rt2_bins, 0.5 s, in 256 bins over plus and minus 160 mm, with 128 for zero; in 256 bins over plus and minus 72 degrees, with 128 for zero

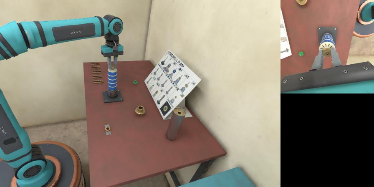R 472 334 219, 0 0 -100, -87 -50 0, 22. Camera 559 -475 624, 9 81 -58, 99 -4 11

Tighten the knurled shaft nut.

0 128 128 128 129 129 28 217
